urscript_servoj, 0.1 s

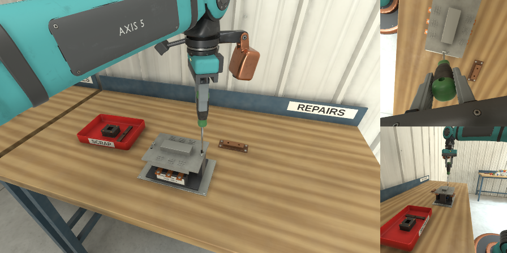R joints 18 -6 88 0 97 43, 562 -166 273, 0 0 -100, 88 48 0, 31. Base. Camera 146 -290 515, 76 28 -59, 34 -94 -2
servoj([0.3180, -0.0974, 1.5442, -0.0029, 1.6943, 0.7538])
rq_move(183)
set_base([0.000, 0.000, 0.0000])

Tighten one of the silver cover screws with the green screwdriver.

servoj([0.3256, -0.1008, 1.5468, 0.0049, 1.6917, 0.1845])
rq_move(255)
set_base([0.000, 0.000, -0.0001])
